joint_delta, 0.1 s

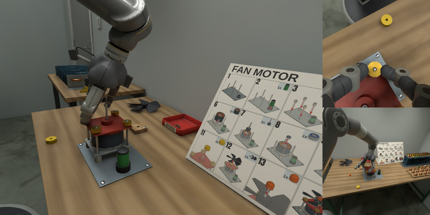R joints 41 38 -6 82 -30 104 -131, 416 -364 910, -31 31 -90, 65 76 4, 17, tips 0 -24 175, 30 107 171, 0 16 177, -30 110 169. Torso joints 657. Camera 223 -852 1111, 66 67 -33, 73 -69 5

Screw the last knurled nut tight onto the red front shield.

R506499493500522502534484t500530486i500501499m500456473r500492505
